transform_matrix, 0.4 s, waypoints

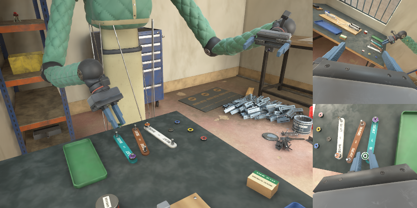R 765 -161 61, 52 31 -80, 51 -86 0, 21. L 790 375 269, 46 -85 -25, -86 -50 11, 110. Camera 1472 -228 433, -88 26 -40, 30 95 -4
right matrix: 0.689 0.510 0.516 0.765 0.405 -0.860 0.310 -0.161 0.602 -0.005 -0.799 0.061; gripper: 0.021
left matrix: 0.221 -0.860 0.461 0.790 -0.161 -0.498 -0.852 0.375 0.962 0.114 -0.249 0.269; gripper: 0.110

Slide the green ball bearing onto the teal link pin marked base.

right matrix: 0.690 0.506 0.517 0.758 0.403 -0.862 0.307 -0.172 0.602 -0.004 -0.799 0.045; gripper: 0.000
left matrix: 0.220 -0.859 0.461 0.789 -0.162 -0.499 -0.851 0.376 0.962 0.113 -0.249 0.270
